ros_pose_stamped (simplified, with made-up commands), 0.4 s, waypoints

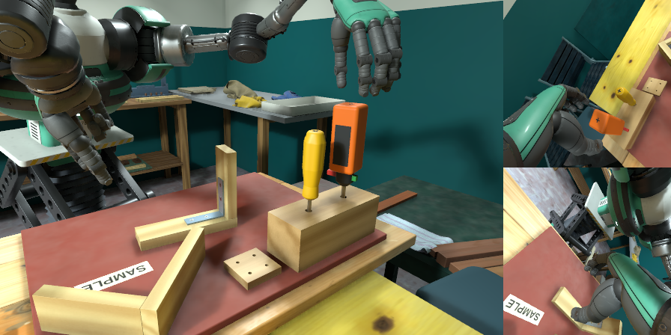R 427 -167 159, 11 35 -93, -95 31 0, 72, tips 15 3 124, 24 90 125, 6 90 125, -10 40 66, -21 39 59. L 688 111 269, 5 7 -100, -72 70 2, 70, tips 15 -4 124, 21 -90 126, 4 -89 125, -13 -89 122, -27 -88 110. Base. Camera 862 -392 312, -55 76 -33, 81 59 0
right_pose: {position: {x: 0.4270, y: -0.1669, z: 0.1593}, orientation: {x: -0.577, y: 0.795, z: 0.111, w: 0.151}}
right_gripper: {position: 0.0720}
right_thumb: {thumb_x: 0.0152, thumb_y: 0.0030, thumb_z: 0.1242}
right_index: {index_x: 0.0239, index_y: 0.0900, index_z: 0.1249}
right_middle: {middle_x: 0.0061, middle_y: 0.0900, middle_z: 0.1250}
right_ring: {ring_x: -0.0097, ring_y: 0.0401, ring_z: 0.0656}
right_little: {little_x: -0.0212, little_y: 0.0394, little_z: 0.0590}
left_pose: {position: {x: 0.6882, y: 0.1114, z: 0.2693}, orientation: {x: -0.388, y: 0.920, z: 0.025, w: 0.037}}
left_gripper: {position: 0.0703}
left_thumb: {thumb_x: 0.0151, thumb_y: -0.0039, thumb_z: 0.1242}
left_index: {index_x: 0.0210, index_y: -0.0896, index_z: 0.1255}
left_middle: {middle_x: 0.0042, middle_y: -0.0889, middle_z: 0.1253}
left_ring: {ring_x: -0.0126, ring_y: -0.0894, ring_z: 0.1218}
left_little: {little_x: -0.0270, little_y: -0.0876, little_z: 0.1096}
base: {forward: 0.0000, left: 0.0000, turn_left: 0.000}

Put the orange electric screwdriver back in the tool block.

right_pose: {position: {x: 0.4269, y: -0.1659, z: 0.1591}, orientation: {x: -0.576, y: 0.795, z: 0.114, w: 0.156}}
right_gripper: {position: 0.0712}
right_thumb: {thumb_x: 0.0154, thumb_y: 0.0038, thumb_z: 0.1239}
right_index: {index_x: 0.0239, index_y: 0.0902, index_z: 0.1249}
right_middle: {middle_x: 0.0060, middle_y: 0.0901, middle_z: 0.1251}
right_ring: {ring_x: -0.0097, ring_y: 0.0400, ring_z: 0.0656}
right_little: {little_x: -0.0210, little_y: 0.0395, little_z: 0.0591}
left_pose: {position: {x: 0.6432, y: 0.1314, z: 0.3040}, orientation: {x: -0.392, y: 0.919, z: 0.025, w: 0.038}}
left_gripper: {position: 0.0708}
left_thumb: {thumb_x: 0.0155, thumb_y: -0.0041, thumb_z: 0.1242}
left_index: {index_x: 0.0208, index_y: -0.0903, index_z: 0.1256}
left_middle: {middle_x: 0.0040, middle_y: -0.0882, middle_z: 0.1253}
left_ring: {ring_x: -0.0126, ring_y: -0.0896, ring_z: 0.1218}
left_little: {little_x: -0.0279, little_y: -0.0912, little_z: 0.1082}
base: {forward: -0.0001, left: 0.0007, turn_left: 0.001}
